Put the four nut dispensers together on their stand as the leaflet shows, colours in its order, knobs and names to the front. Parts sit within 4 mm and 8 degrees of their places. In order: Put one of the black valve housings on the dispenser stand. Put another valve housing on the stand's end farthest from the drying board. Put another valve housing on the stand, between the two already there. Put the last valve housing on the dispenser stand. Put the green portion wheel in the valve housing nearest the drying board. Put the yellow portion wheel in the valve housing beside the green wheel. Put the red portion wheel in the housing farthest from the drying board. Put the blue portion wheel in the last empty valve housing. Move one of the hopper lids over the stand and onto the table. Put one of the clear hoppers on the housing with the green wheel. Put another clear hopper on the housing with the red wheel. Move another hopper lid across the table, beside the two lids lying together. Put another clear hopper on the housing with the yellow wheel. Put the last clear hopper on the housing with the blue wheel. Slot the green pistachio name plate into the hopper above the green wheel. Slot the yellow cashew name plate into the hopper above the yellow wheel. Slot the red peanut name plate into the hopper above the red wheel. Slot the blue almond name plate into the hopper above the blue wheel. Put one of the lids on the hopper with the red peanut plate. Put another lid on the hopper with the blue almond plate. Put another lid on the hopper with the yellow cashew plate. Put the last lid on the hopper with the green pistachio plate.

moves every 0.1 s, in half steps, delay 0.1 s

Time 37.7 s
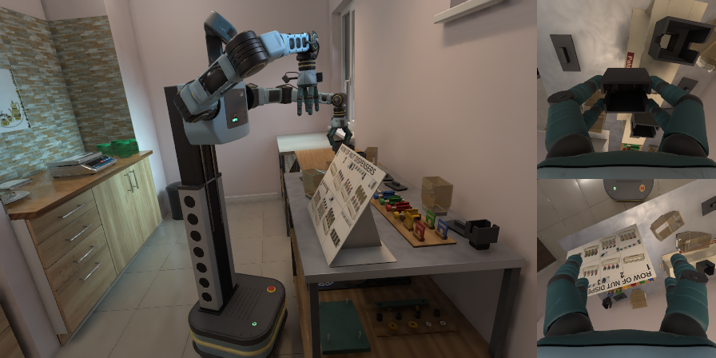C517 R535520513500600500534500594112t519434631i519566631m481566631r481434631e486476455 L590574617499600499599501511054t519534630i519464631m481465631r481535631e523508652

L567510474500518498500
L552514479
L536512485
hold
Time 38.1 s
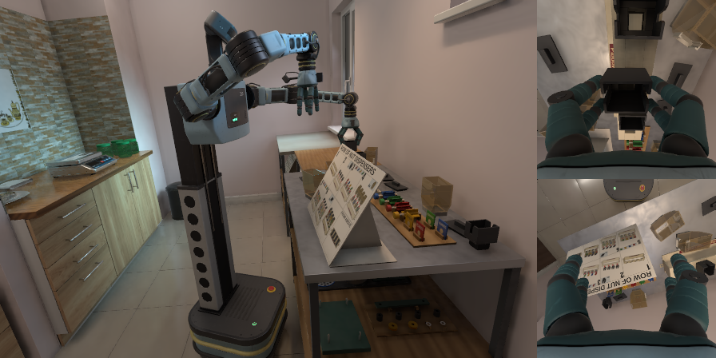C517 R535520513500600500534500594112t519434631i519566631m481566631r481434631e486476455 L602575612499600499600501499054t519534630i519464631m481465631r481535631e532508642

hold
L498500500
hold
hold
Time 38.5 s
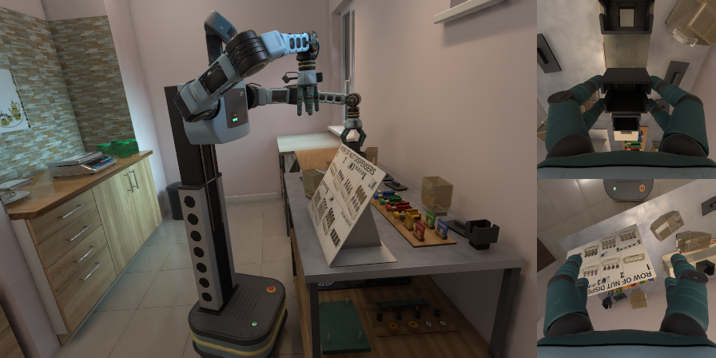C517 R535520513500600500534500594112t519434631i519566631m481566631r481434631e486476455 L605576611499600499600501499054t519534630i519464631m481465631r481535631e534509640

hold
L498502500
L498506500
L496510500
L496510500
